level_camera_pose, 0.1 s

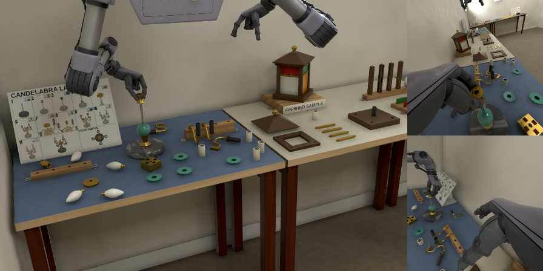R 153 392 1903, -24 95 -22, -78 -5 63, 96, tips 15 -12 123, 26 105 124, 5 106 125, -11 40 66, -27 38 60. L -287 590 1774, 26 92 -28, -80 4 -60, 11, tips 16 -33 124, 22 -61 126, 5 -57 125, -12 -43 56, -28 -41 51. Base. Camera 831, -2 40 92, 100 5 0
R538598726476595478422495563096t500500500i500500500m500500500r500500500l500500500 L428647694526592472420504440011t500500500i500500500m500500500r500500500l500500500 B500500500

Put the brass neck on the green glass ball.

Rl500500501 L428653694527592471420505440000t503482494i499512496m500504498
